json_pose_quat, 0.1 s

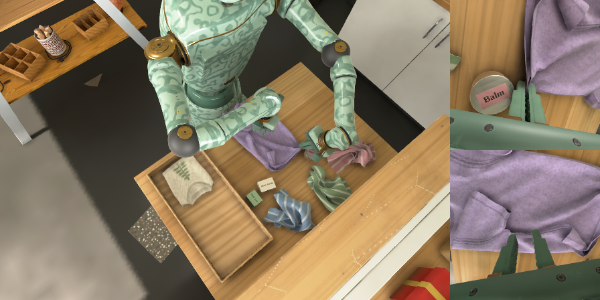R 438 -72 78, 0 0 -100, 93 38 0, 24. L 583 43 19, -39 -20 -90, -92 -1 40, 3. Base. Camera 699 -430 1011, -28 20 -94, 61 79 -1
{"right": {"position": [0.438, -0.072, 0.078], "rotation": [0.000, 0.559, 0.829, -0.001], "gripper": 0.024}, "left": {"position": [0.583, 0.043, 0.019], "rotation": [0.210, 0.706, -0.672, -0.074], "gripper": 0.003}, "base": [0.000, 0.000, 0.000]}

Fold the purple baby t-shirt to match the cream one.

{"right": {"position": [0.450, -0.076, 0.082], "rotation": [0.000, 0.506, 0.863, -0.001]}, "left": {"position": [0.583, 0.043, 0.018], "rotation": [0.210, 0.706, -0.672, -0.073]}}
